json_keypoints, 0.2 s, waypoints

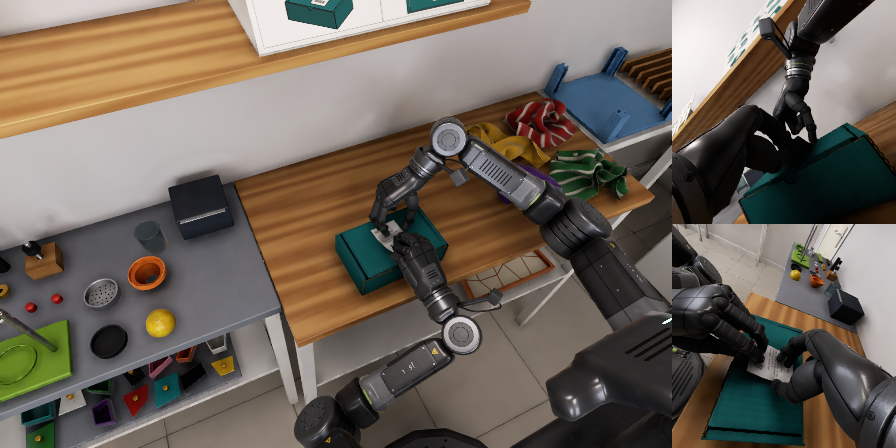R 560 -57 84, -24 5 -97, 22 97 -1, 27, tips 15 26 124, 24 68 125, 6 66 124, -10 40 66, -22 39 60. L 512 -43 96, 86 3 -50, -50 -1 -87, 0, tips 15 -38 123, 23 -51 124, 6 -49 124, -10 -43 56, -22 -42 51. Base. Camera 135 305 833, 53 -27 -81, -44 -90 1
{"right": {"points": [588.9, -62.7, 200.0, 555.0, -79.7, 83.8, 565.5, -34.3, 83.4], "thumb": [14.8, 25.6, 124.0], "index": [23.9, 68.1, 125.5], "middle": [6.1, 66.3, 123.6], "ring": [-9.6, 40.4, 65.7], "little": [-21.6, 38.8, 59.5]}, "left": {"points": [408.0, -46.0, 155.9, 506.8, -42.9, 87.1, 516.8, -42.6, 104.4], "thumb": [15.5, -38.1, 123.2], "index": [23.3, -50.7, 124.2], "middle": [5.9, -49.2, 124.4], "ring": [-9.6, -42.8, 55.8], "little": [-21.8, -41.7, 50.6]}, "base": [0.0, 0.0, 0.000]}

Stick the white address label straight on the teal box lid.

{"right": {"points": [589.8, -64.5, 190.9, 554.8, -82.1, 74.9, 565.7, -35.2, 74.5], "thumb": [15.0, 25.5, 124.0], "index": [24.0, 67.9, 125.2], "middle": [6.1, 71.2, 127.8], "ring": [-9.9, 39.9, 65.4], "little": [-21.2, 39.8, 58.5]}, "left": {"points": [408.5, -47.0, 155.8, 507.2, -42.9, 87.0, 517.3, -42.5, 104.4], "thumb": [15.5, -36.9, 123.4], "index": [23.3, -51.4, 124.2], "middle": [6.0, -50.5, 124.6], "ring": [-9.7, -43.0, 55.8], "little": [-21.2, -40.9, 51.2]}, "base": [0.1, 0.7, 0.001]}
